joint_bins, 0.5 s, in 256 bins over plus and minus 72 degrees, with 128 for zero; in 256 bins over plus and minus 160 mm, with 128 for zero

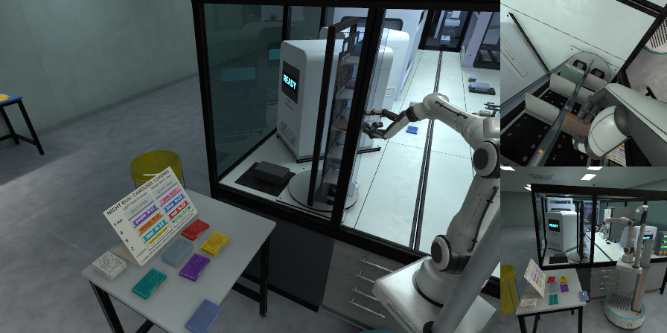R joints 30 -4 100 -114 -67 -51, 674 -138 537, 93 37 -1, -1 0 -100, 36, tips 21 38 176, 34 95 178, 9 95 178, -14 57 94, -30 56 85. Torso joints 584. Base. Camera -278 897 1094, 77 -35 -53, -42 -91 -1

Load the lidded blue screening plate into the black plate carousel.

124 131 125 125 132 130 67 128 128 128 128 128 128 128 128 128 128 128 128 128 128 128 128 128 128 128
